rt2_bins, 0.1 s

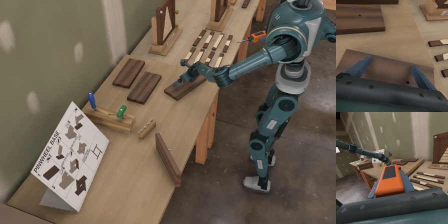R 220 -231 998, 70 71 0, 71 -70 1, 42. L 584 124 838, 59 -26 -77, -40 -92 0, 110. Base. Camera 30 1702 2240, 27 -65 -71, -93 -36 -2

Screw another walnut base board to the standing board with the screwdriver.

0 128 128 128 128 128 128 182 128 128 125 128 128 128 0 128 128 128
